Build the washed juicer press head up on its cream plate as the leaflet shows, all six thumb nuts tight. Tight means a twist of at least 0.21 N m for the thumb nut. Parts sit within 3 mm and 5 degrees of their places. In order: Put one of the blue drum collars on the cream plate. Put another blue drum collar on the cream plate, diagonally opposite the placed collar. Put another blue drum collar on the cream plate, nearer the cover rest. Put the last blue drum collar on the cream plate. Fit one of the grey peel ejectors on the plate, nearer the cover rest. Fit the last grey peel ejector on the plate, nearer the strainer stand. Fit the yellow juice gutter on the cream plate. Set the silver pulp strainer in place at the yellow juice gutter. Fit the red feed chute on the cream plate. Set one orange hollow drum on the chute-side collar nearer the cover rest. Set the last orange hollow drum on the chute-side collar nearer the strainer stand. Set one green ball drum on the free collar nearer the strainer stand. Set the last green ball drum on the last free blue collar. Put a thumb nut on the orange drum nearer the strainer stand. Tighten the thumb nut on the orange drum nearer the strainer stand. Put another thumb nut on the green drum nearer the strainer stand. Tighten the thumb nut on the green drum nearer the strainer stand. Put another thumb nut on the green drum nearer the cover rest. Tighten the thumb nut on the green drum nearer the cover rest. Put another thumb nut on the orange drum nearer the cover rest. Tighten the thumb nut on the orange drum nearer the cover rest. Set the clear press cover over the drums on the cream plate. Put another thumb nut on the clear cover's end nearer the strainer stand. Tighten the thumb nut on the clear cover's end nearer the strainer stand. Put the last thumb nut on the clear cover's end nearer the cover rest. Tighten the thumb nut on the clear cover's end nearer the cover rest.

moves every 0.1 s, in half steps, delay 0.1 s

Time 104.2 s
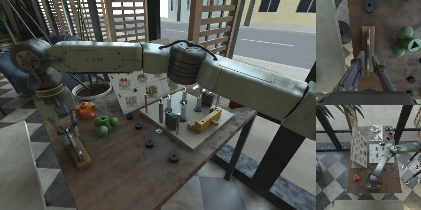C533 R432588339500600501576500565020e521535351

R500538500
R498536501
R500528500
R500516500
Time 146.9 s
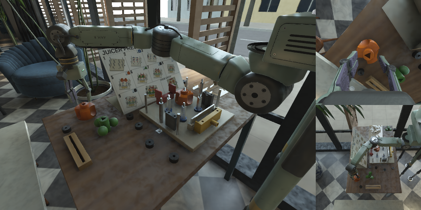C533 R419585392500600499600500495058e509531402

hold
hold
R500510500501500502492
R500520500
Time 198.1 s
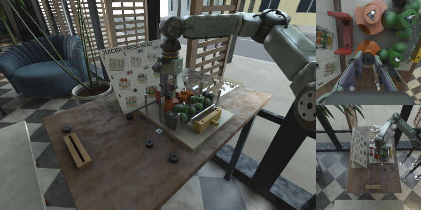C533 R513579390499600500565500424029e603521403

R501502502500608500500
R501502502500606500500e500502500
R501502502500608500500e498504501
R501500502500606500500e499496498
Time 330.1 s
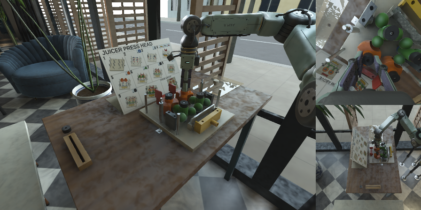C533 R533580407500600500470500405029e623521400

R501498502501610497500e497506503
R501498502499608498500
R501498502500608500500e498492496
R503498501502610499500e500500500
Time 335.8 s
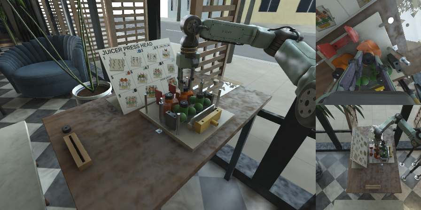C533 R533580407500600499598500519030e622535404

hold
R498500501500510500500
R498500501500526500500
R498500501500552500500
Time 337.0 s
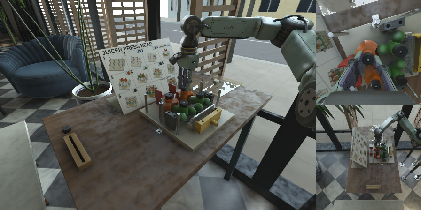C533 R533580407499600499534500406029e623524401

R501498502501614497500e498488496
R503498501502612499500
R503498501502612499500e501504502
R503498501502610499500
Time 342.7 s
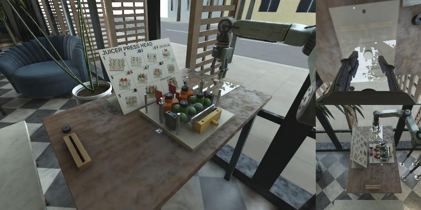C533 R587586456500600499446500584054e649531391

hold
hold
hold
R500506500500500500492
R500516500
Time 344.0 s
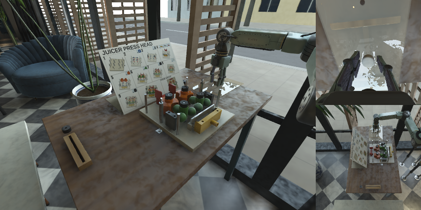C533 R587597456500600500446500584046e650538392

hold
R500500500500500500475
hold
hold
hold
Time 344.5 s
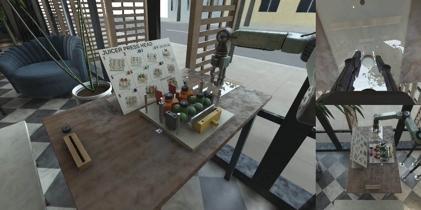C533 R587597456500600500446500584037e650538392

hold
hold
hold
hold
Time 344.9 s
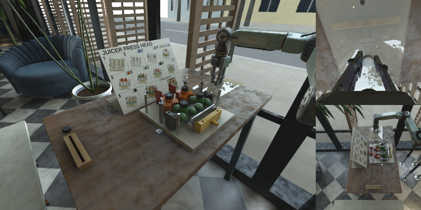C533 R587597456500600500446500584030e650538392

R500498500
R500492500
R500484500
R500474500
R500474500
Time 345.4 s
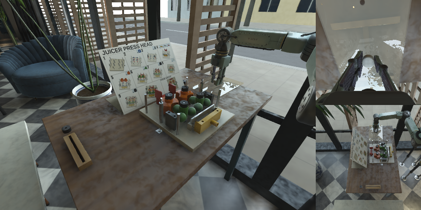C533 R587596456500600500446500584030e650537392

R500478500
R500486500
hold
hold
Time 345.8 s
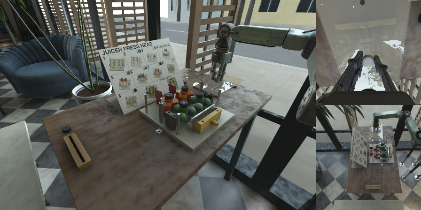C533 R587592456500600500446500584030e650535392

R500484500
R499468498
R496444495
R491424489
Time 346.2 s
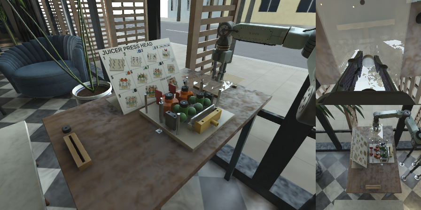C533 R587589456500600500446500584030e649533391

R480414476
R468412464
R456420452
R447430441
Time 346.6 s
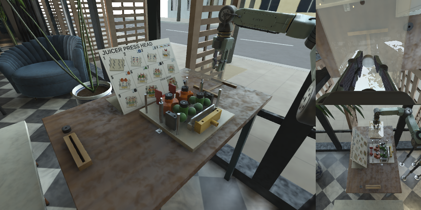C533 R583571452500600500446500584030e647524390

R441444433500498500500
R437458430e482476499
R431468426500498500500
R430478424
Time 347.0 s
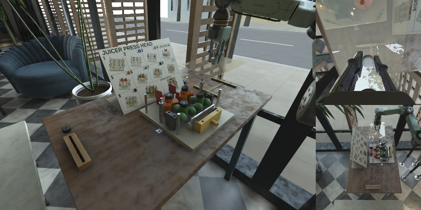C533 R570559437500600501445500584030e644516389

R432484423498498501500
R429490422
R431498426498498501500
R433504425e463492515
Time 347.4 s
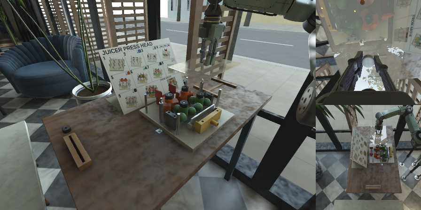C533 R555555421500600500445500583030e638511390

R437506430500498500500e460516527
R445508437e461522529
R451512446498498501500
R455514450
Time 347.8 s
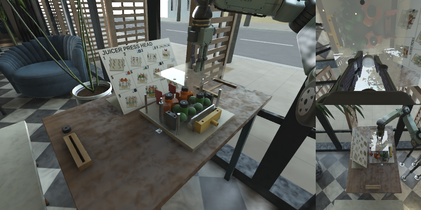C533 R541557406501600501444500583030e629512394

R460514457
R465514463
R473516470
R480516476500498500500
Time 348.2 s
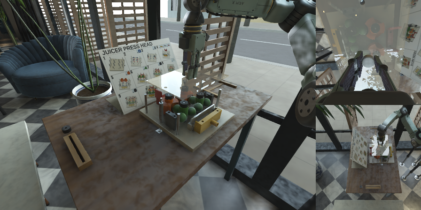C533 R532561396501600500443500582030e622511396

R486516484
R491516491
R497512497
R499508498
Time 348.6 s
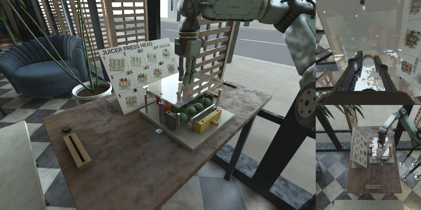C533 R529565392501600500443501582030e618512397

R500504500
hold
hold
R500498500
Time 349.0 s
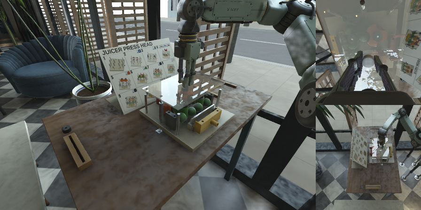C533 R529566392501600500443500582030e618512397

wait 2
R502502499501500502500
R501506497
R501508497
R500510500
R500514500
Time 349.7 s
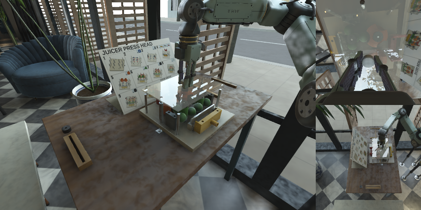C533 R529568392500600500443500582030e619513398

R500520500
R500518500
R500510500
R500502500
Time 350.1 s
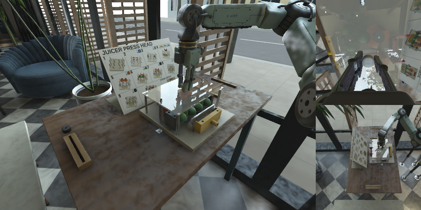C533 R529572392500600500443500582030e619514398

R500500500501500502500
hold
hold
R500502500501500502517
hold
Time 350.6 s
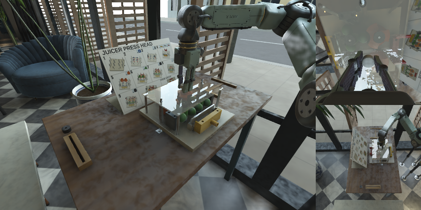C533 R529572392500600500442500582030e619515398

hold
hold
hold
hold
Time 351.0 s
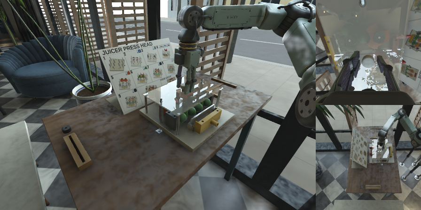C533 R529573392499600500442499582047e619515398

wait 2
R500488500
R500474500e497498499
R499458498500498500500
R491452495500492500506
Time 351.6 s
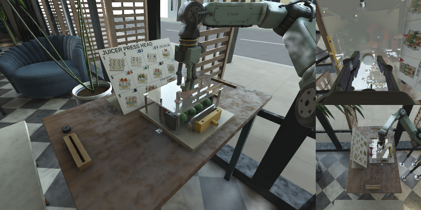C533 R529569392499600500442499582047e619514398

R471462489499474498500
R450478481499454498500
R434492475500436500500
R425502471500428500500
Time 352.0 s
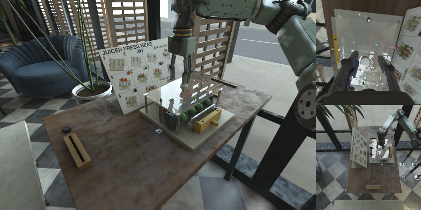C533 R521562389500600500424500565053e612513399

R421508468500424500500
R420510469501424502500
R420512469501424502500
R422514470501424502500e411530499
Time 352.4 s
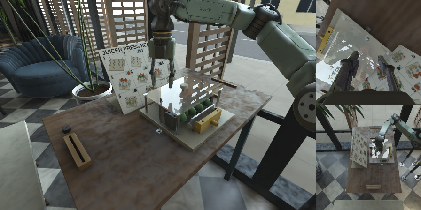C533 R504563382500600499401500514053e594517401

R420516469501424502500e414534495
R422518470501426502500
R422518470501424502500
R423520471501426502500
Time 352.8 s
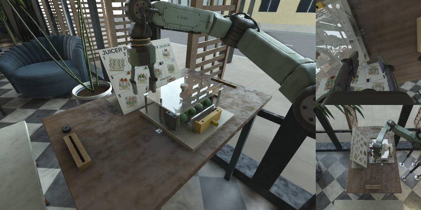C533 R487567376500600500410500457053e574523400

R422522470501426502500
R422522470501426502500
R420524470501424502500
R420524470501424502500
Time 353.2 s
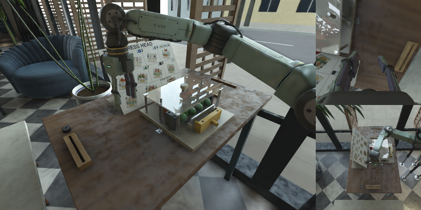C533 R470571369501600500446500416053e557528394

R420526469501422502500
R420528470501424502500
R423530471501426502500
R423532471501426502500
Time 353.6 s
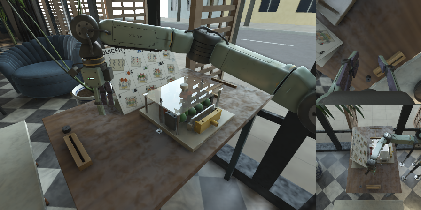C533 R453577362501600500501500400053e541532384

R429536475501434502500
R440536479499444503500
R461534487500464504500
R484528494502484504500
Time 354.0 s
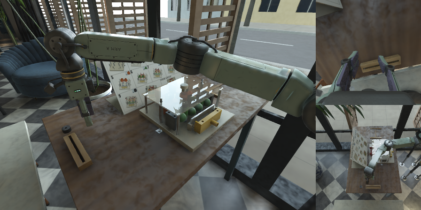C533 R439585357501600499546499411053e528536370

R496514502
hold
hold
hold
B504502500
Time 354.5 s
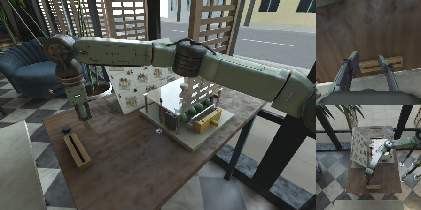C533 R438588357500600500549500413053e527538369

B514508500
B528517500
R496506502499500498500 B539524500
B545527500
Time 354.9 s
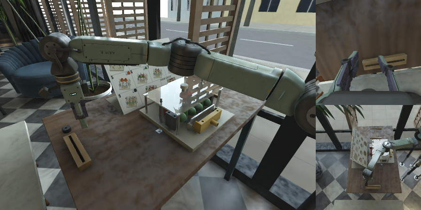C533 R432587359499600500549501413053e520538372

B543525500
R500500500 B534520500
B521513500
hold
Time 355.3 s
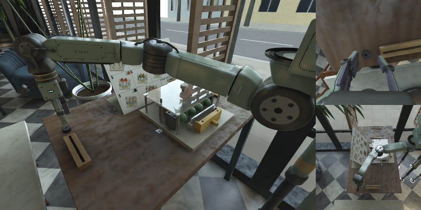C533 R411588366500600500549500413053e500538378

hold
hold
hold
hold
